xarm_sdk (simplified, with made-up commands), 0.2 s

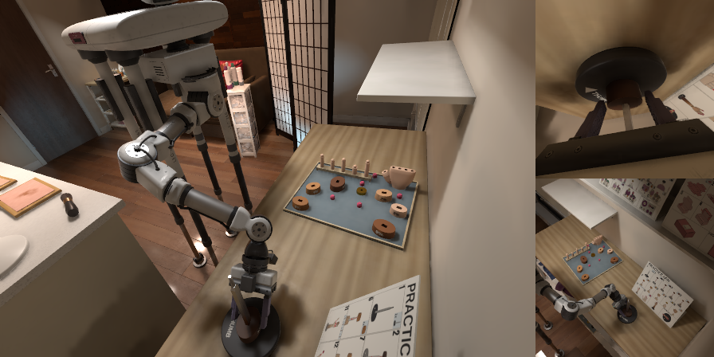R 732 -383 47, 26 -64 -72, 93 37 0, 67. Base. Camera 1012 -512 680, -57 56 -60, 76 63 -14
arm.set_servo_cartesian([731.9, -383.1, 46.9, 179.7, 43.6, 111.5])
arm.set_gripper_position(520)
base.move(0.0, 0.0, 0.0)

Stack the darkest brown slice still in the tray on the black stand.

arm.set_servo_cartesian([720.9, -347.0, 76.0, 179.8, 42.9, 110.6])
arm.set_gripper_position(559)
base.move(-0.1, -0.1, 0.0)
